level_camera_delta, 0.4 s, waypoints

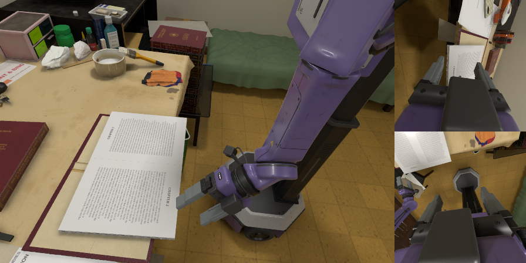R 51 101 687, 0 100 0, 8 0 100, 94. L 35 493 230, -72 67 -18, -69 -72 10, 75. Camera 595, 6 72 69, 100 -9 0

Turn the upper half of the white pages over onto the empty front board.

R500500500 L504458500499500500519
